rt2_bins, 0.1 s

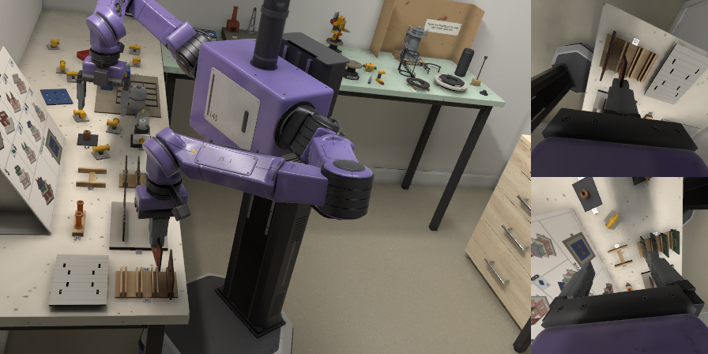R 348 -236 181, 0 0 -100, -80 61 0, 94. L 434 198 105, 0 0 -100, 95 -31 0, 3. Base. Camera 948 954 863, -61 -59 -53, -76 62 19

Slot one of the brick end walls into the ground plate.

0 128 128 128 128 128 128 0 125 120 130 126 127 141 254 128 128 128
